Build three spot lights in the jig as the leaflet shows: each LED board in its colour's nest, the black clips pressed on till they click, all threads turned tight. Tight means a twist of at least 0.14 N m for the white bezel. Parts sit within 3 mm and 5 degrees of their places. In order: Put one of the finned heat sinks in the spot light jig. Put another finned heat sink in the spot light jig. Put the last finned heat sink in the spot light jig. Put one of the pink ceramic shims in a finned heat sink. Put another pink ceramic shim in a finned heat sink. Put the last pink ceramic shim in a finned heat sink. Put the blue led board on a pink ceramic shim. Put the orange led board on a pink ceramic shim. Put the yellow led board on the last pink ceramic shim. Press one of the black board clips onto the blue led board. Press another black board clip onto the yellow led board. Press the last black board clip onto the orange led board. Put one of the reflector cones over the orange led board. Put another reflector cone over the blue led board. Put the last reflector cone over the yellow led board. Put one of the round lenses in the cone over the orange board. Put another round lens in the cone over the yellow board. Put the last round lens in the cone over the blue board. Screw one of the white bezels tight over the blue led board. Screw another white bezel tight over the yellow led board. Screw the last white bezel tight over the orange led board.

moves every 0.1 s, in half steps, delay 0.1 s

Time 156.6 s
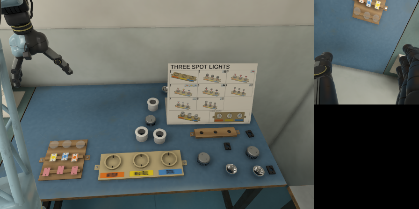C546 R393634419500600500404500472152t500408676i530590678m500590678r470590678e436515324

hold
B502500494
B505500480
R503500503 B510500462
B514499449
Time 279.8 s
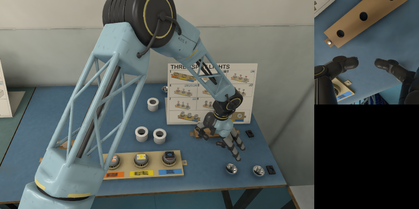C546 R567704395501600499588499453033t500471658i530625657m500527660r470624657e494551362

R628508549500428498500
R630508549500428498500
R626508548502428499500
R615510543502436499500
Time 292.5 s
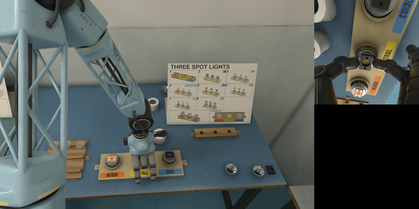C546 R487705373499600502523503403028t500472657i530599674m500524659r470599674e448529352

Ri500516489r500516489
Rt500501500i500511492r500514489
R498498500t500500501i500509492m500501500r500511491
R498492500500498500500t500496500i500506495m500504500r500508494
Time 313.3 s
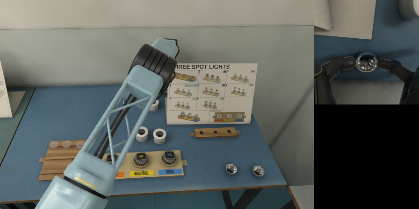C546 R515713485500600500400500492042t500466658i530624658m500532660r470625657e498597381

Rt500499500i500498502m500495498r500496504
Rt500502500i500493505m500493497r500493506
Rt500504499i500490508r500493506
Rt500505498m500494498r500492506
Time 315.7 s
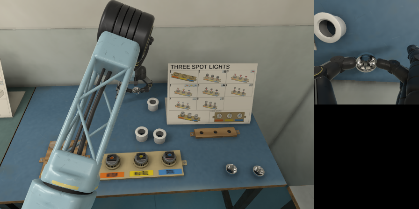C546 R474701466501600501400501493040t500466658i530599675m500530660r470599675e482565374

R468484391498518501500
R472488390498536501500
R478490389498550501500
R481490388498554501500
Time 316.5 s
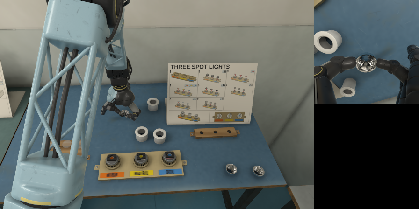C546 R464696421500600501413499548040t500466658i530599675m500530660r470599675e471534355

R483492388498554501500
R483492386498554501500
R483494386498552501500
R483494388498552500500
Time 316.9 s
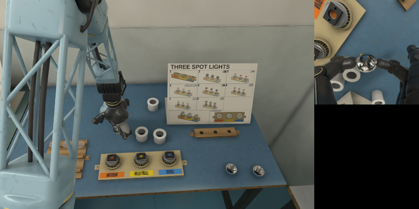C546 R460695397500600501438499578040t500466658i530599675m500530660r470599675e462524345

R485496395498550500500
R486498408498544500500
R487504429498534501500
R492508449498522501500
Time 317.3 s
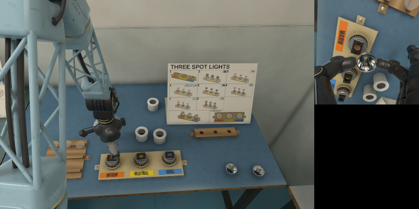C546 R457694377500600501468499595040t500466658i530599675m500530660r470599675e455517336

R495514470498512500500
R497514487
R499512496
R502506500
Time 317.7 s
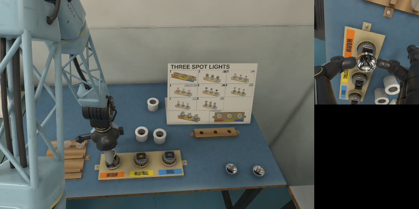C546 R456697371500600500476500597040t500466658i530599675m500530660r470599675e454517336

hold
hold
R500500500
hold
hold
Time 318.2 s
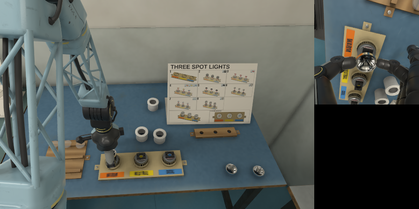C546 R456697371500600500475500597040t500466658i530599675m500530660r470599675e454517337

R500502500502500500500
R500506500504500501500
R502506500506500501500
R500506500
R500506500
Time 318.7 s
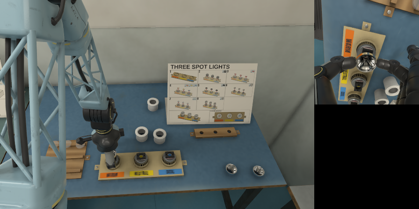C546 R456698371500600502475498597040t500466658i530599675m500530660r470599675e455518338

R498508500
R500508500
R500510500
R500510500
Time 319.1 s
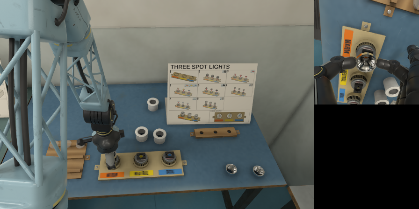C546 R456700371500600503475497597040t500466658i530599675m500530660r470599675e455519339

R500510500
R500498500
R500498500
hold
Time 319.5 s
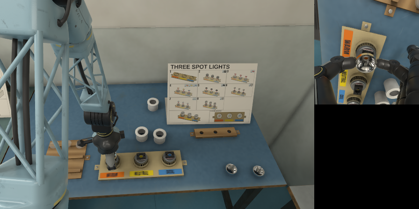C546 R456701371499600503475497597039t500467657i530599675m500530660r470599675e455519340

hold
hold
hold
Rt500504499m500493497
Rt500501500m500497499
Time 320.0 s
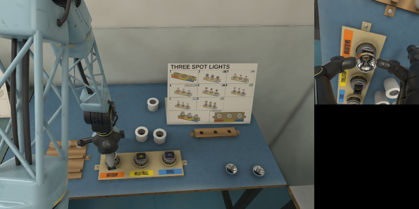C546 R456701371499600503475497597040t500467657i530599675m500530660r470599675e455519340

Rt500499500m500500501
Rm500501500
Rt500499500
Rt500499500m500501500
Rt500497500m500503500
Rt500496501m500504501
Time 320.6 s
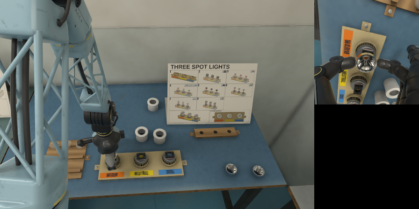C546 R456701371499600503475497597043t500465658i530599675m500531660r470599675e455519340

Rt500496502
Rt500499501i500513492m500502501r500512492
Rt500500501i500519488r500518488
Ri500519487r500519487
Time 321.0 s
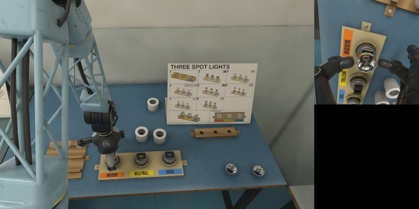C546 R456701371500600503475497597050t500461659i530601674m500535661r470601674e455519340

R500498500t500501500i500512491r500514489
R500492500i500506495r500509493
R500486500i500509492
R500478498i500508493r500503497
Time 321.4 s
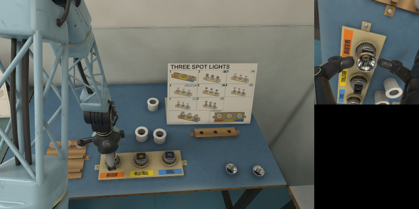C546 R456700371499600503475497597050t500462659i530617663m500535661r470621660e455519340

R505476497i500505496
R528480497500504500500i500503497r500501499
R554486497498508500500r500503497
R588496495498514500500r500503497
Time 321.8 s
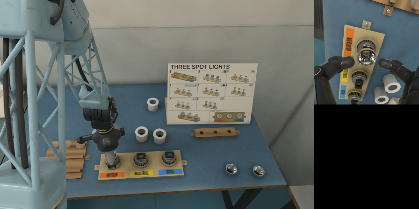C546 R458696371500600503476497597049t500462659i530624658m500535661r470620661e456516335

R613504493500518500500r500505496
R626508492500520500500r500503497
R628508491498522500500
R626510490498522500500r500504496
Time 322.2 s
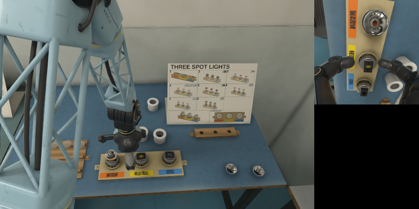C546 R479696370500600503487497599049t500462659i530625657m500535661r470622660e470517333

R626510492500520500500
R628510491500520500500r500505496
R628508491498522500500r500505496
R626508492499522498500
